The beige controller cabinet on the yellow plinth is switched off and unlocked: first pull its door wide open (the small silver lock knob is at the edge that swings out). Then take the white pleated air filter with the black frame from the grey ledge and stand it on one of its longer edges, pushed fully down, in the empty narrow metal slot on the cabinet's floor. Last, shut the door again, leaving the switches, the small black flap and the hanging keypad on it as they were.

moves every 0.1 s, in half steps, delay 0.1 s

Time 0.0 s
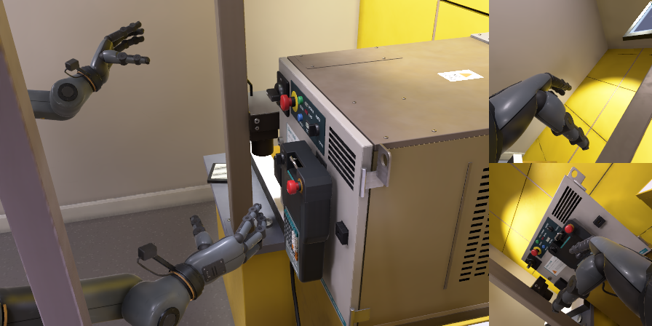C529 R483634436504494600599489495096t517487622i529606624m506607625r482607621e395595349 L430580548597489522524543413096t517513622i529394624m506393625r482393621e308582498

hold
Lm500502500
Lm500519499r501511502
Lm500544486r504542495
Li500501500m500555464r505563468
Lm500541458r504551450
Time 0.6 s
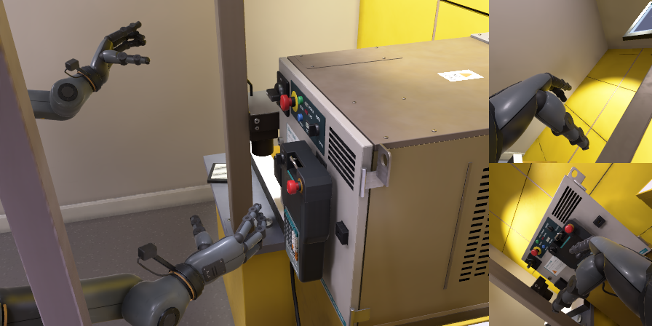C529 R483634436504494600599489495096t517487622i529606624m506607625r482607621e395595349 L430580548597489522524543413085t517513622i529394624m506428617r485423620e308582498

Lm500518470r501523457
hold
Lm500501494r500501493
Li500501501m500500495r500499495
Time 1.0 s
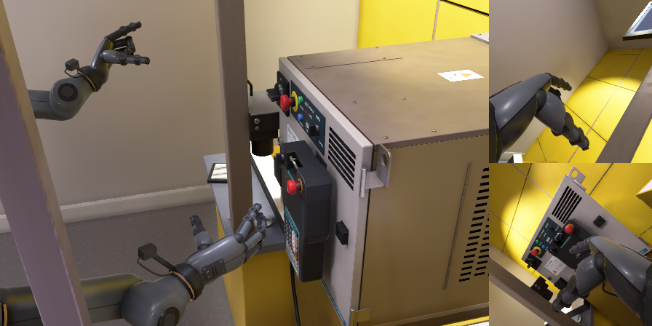C529 R483634436504494600599489495096t517487622i529606624m506607625r482607621e395595349 L430581548597489522524543413071t517513622i529395624m506456579r487461571e308582498

R490492500491502504500 L500500500490506500500t500494502i499511502
R471476501478504512500 L500500502475516500500t500489502i498516502
R462464505468504514500 L501500504467522500500t500488501i499513500
R464456513463502509500 L501500504463524501500t500488500i499509499
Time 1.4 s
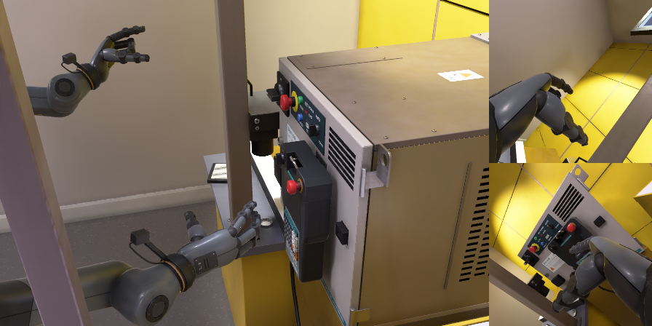C529 R479631437506505600600495494096t517487622i529606623m506607625r482607621e389594346 L431581548598492515517532407056t517505624i528408626m506456575r487460567e306580499

R476450527459498502500 L507502504461524501500t500490500i499510500
R487446540458494498500 L514506505457524502500t500488500i500505500
R498442552455494493500 L520508505455524503500t500495500i500505500
R504438559453494487500 L522510505456526505500t500497500
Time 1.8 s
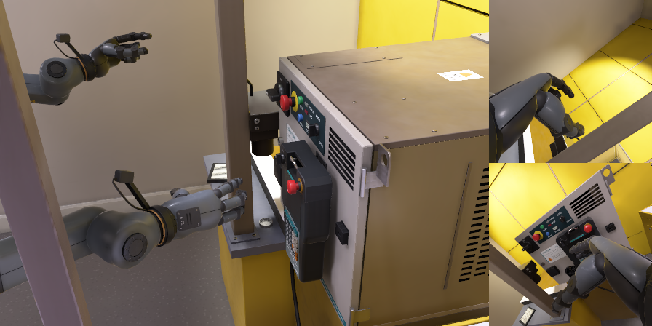C529 R474621443504535594600494498096t517487622i529606623m506607625r482607621e379593344 L432582548600495499499502400037t517491624i527418625m506456575r487460567e302574504

R510434566453492483500 L526514506456526505500t500498500
R515432570454492480500e575520537 L531518507456524505500
R522430571456496480500e592518545 L538522505458522506500t500502500i500501500
R529426569454498480500e606512561 L546528501459522508500t500495500i499507500m500500499r500500499
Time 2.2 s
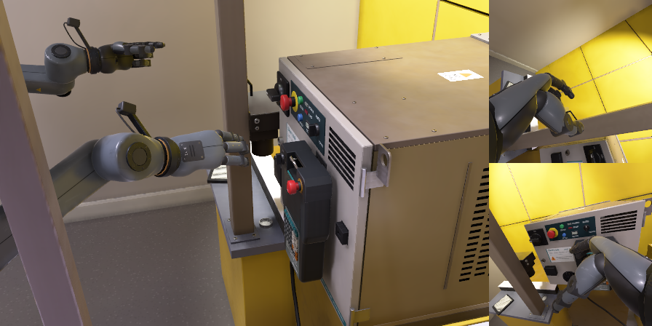C529 R476608457507564576598481507096t517487622i529606623m506607625r482607621e388598352 L438585549598494482481469407034t517489624i527420625m506456575r487460567e303573510

R539422565454502478500e619502572 L555536497455518509500t500499500i500501500m500500499r500501500
R548420560455504476500e624488579 L565544494451516512500t500495500i500504500r500500499
R559422556458504473500e622474579 L569552481449510519500t500501500i501496500m500500501r500500501
R566428552462502470500e610460570 L568556467450502523500
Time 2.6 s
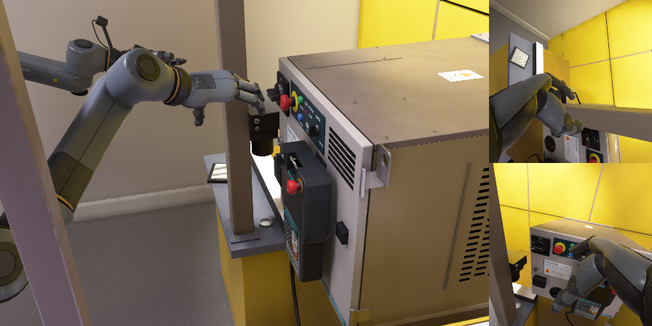C529 R486591470521584550594468514096t517487622i529606623m506607625r482607621e412598368 L451593547595492471472437427030t517486624i526424625m506456574r487460566e312566533

R569434545465500465500e594452557 L558558451455492527500
R566438541468498461500e579450546 L543558440460484530500i500499500
R561444541472496460500e565452538 L530560429464476531500
R555452538474496461500e553454530 L524564422468470530500r500500499e582552509
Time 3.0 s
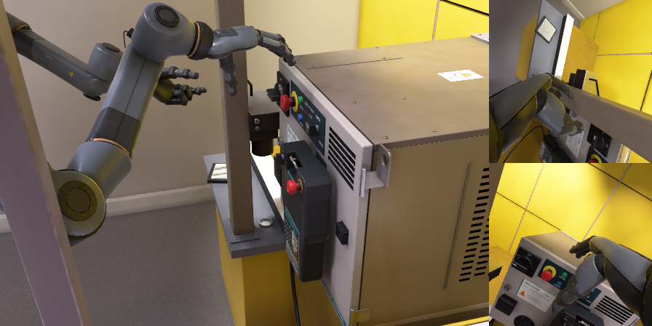C529 R502577480545585528582449526096t517487622i529606623m506607625r482607621e434589381 L463606537598502480491413451033t517488624i527420625m506456575r487460567e333557554

R549460533476496463500 L527572415477468524500e573600472
R544468528477496464500 L532580414487466515500e573630437
R536474522479498466500 L543584422497466503500t500499500e571630412
R527482518481498465500 L554586433506470492500e570614398
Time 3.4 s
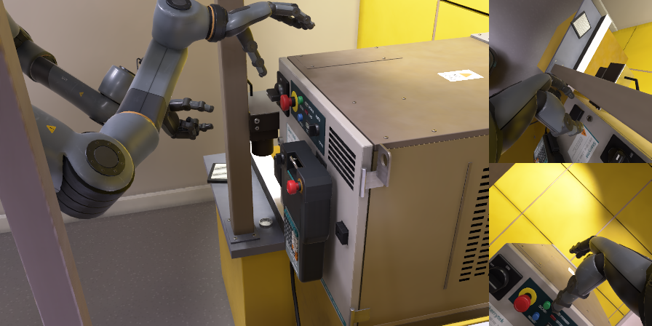C529 R513568487566574514565434539096t517487622i529606623m506607625r482607621e444579387 L470623520599514503514407465033t517488624i527420625m506456575r487460566e349576549

R515490511486500475500 L562576450511474487500e571584404
R505496503493500489500 L569558471511480485500
L576536492507488488500
R500500500 L580516509
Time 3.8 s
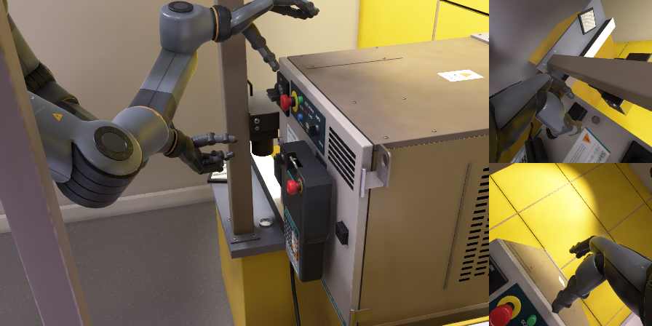C529 R517566488577564508554429545096t517487622i529606623m506607625r482607621e446576389 L484638511598503521512409460033t517487624i527420625m506456575r487460566e365595529

L566502517
L543500514
L520500507
hold
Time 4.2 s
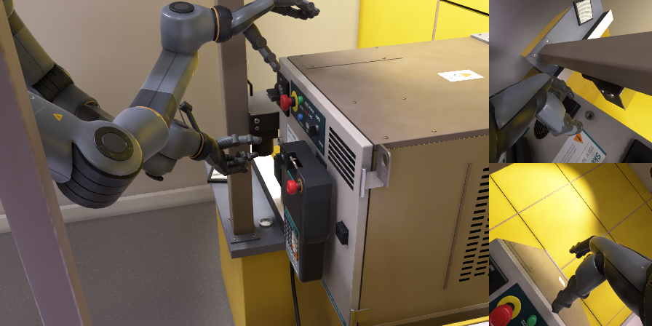C529 R517566488576564509554429545096t517487622i529606623m506607625r482607621e446576388 L497639514597502522511409460033t517487624i527420625m506456575r487460566e377596525

L500498502
hold
hold
hold
L532494513t500497500i500503500
